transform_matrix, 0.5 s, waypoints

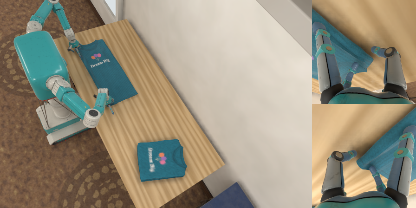R 334 -375 23, 16 1 -99, 99 0 16, 46, tips 0 -31 123, 95 0 110, 0 29 123, -97 0 108. L 316 241 25, 14 -1 -99, -99 0 -14, 47, tips 0 31 123, 94 0 111, 0 -29 123, -95 0 110. Base. Camera 9 -1159 1691, 36 32 -88, 85 -50 16
right matrix: -0.003 0.988 0.156 0.334 1.000 0.002 0.006 -0.375 0.005 0.156 -0.988 0.023; gripper: 0.046; thumb: 0.000 -0.031 0.123; index: 0.095 0.000 0.110; middle: 0.000 0.029 0.123; ring: -0.097 0.000 0.108
left matrix: 0.000 -0.990 0.138 0.316 -1.000 -0.002 -0.012 0.241 0.012 -0.138 -0.990 0.025; gripper: 0.047; thumb: 0.000 0.031 0.123; index: 0.094 0.000 0.111; middle: 0.000 -0.029 0.123; ring: -0.095 0.000 0.110
base: 0.000 0.000 0.000

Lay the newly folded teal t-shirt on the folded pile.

right matrix: -0.002 1.000 0.002 0.309 1.000 0.002 0.006 -0.375 0.006 0.002 -1.000 0.026; gripper: 0.065; thumb: 0.000 -0.040 0.123; index: 0.097 0.000 0.109; middle: 0.000 0.039 0.123; ring: -0.096 0.000 0.109
left matrix: -0.005 -1.000 0.007 0.292 -1.000 0.005 -0.015 0.241 0.015 -0.007 -1.000 0.027; gripper: 0.066; thumb: 0.000 0.040 0.123; index: 0.097 0.000 0.108; middle: 0.000 -0.040 0.123; ring: -0.096 0.000 0.109
